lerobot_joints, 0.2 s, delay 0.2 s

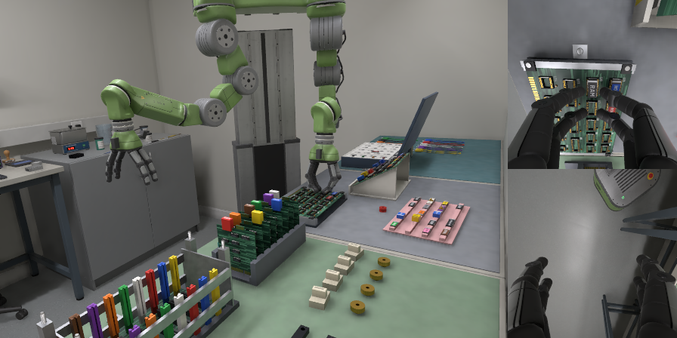R joints 65 -30 74 69 121 147 0, 228 -519 140, 0 0 -100, 57 82 0, 126, tips 18 -74 147, 18 74 147, -18 74 147, -18 -74 147. L joints -25 -35 25 117 140 123 27, 298 84 48, 10 -10 -99, 72 70 0, 21, tips 18 18 147, 18 -19 147, -18 -15 146, -18 15 146. Torso joints 820. Base. Camera 1348 -353 425, -95 19 -26, 21 98 -6
{"right_j1.pos": 65.3, "right_j2.pos": -30.3, "right_j3.pos": 73.7, "right_j4.pos": 68.5, "right_j5.pos": 120.8, "right_j6.pos": 146.7, "right_j7.pos": 0.4, "right_grip.pos": 100, "right_thumb_x.pos": 18.4, "right_thumb_y.pos": -73.8, "right_thumb_z.pos": 146.7, "right_index_x.pos": 18.4, "right_index_y.pos": 73.7, "right_index_z.pos": 146.7, "right_middle_x.pos": -18.4, "right_middle_y.pos": 73.7, "right_middle_z.pos": 146.7, "right_ring_x.pos": -18.4, "right_ring_y.pos": -73.7, "right_ring_z.pos": 146.7, "left_j1.pos": -24.6, "left_j2.pos": -34.8, "left_j3.pos": 24.9, "left_j4.pos": 116.7, "left_j5.pos": 139.9, "left_j6.pos": 123.4, "left_j7.pos": 26.7, "left_grip.pos": 16, "left_thumb_x.pos": 18.1, "left_thumb_y.pos": 17.7, "left_thumb_z.pos": 147.1, "left_index_x.pos": 18.4, "left_index_y.pos": -18.8, "left_index_z.pos": 146.9, "left_middle_x.pos": -18.4, "left_middle_y.pos": -14.7, "left_middle_z.pos": 146.0, "left_ring_x.pos": -18.4, "left_ring_y.pos": 14.6, "left_ring_z.pos": 145.5, "t1.pos": 819.8, "forward.pos": 0.0, "left.pos": 0.0, "turn_left.pos": 0.0}

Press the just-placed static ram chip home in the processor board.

{"right_j1.pos": 65.3, "right_j2.pos": -30.3, "right_j3.pos": 73.7, "right_j4.pos": 68.5, "right_j5.pos": 120.8, "right_j6.pos": 146.7, "right_j7.pos": 0.4, "right_grip.pos": 100, "right_thumb_x.pos": 18.4, "right_thumb_y.pos": -73.8, "right_thumb_z.pos": 146.7, "right_index_x.pos": 18.4, "right_index_y.pos": 73.6, "right_index_z.pos": 146.7, "right_middle_x.pos": -18.4, "right_middle_y.pos": 73.6, "right_middle_z.pos": 146.7, "right_ring_x.pos": -18.4, "right_ring_y.pos": -73.6, "right_ring_z.pos": 146.7, "left_j1.pos": -24.9, "left_j2.pos": -34.9, "left_j3.pos": 26.1, "left_j4.pos": 116.9, "left_j5.pos": 138.6, "left_j6.pos": 125.6, "left_j7.pos": 25.7, "left_grip.pos": 2, "left_thumb_x.pos": 18.1, "left_thumb_y.pos": 7.5, "left_thumb_z.pos": 147.0, "left_index_x.pos": 18.4, "left_index_y.pos": -10.0, "left_index_z.pos": 146.8, "left_middle_x.pos": -18.4, "left_middle_y.pos": -8.4, "left_middle_z.pos": 146.5, "left_ring_x.pos": -18.4, "left_ring_y.pos": 8.3, "left_ring_z.pos": 146.6, "t1.pos": 819.9, "forward.pos": 0.0, "left.pos": -0.1, "turn_left.pos": 0.0}
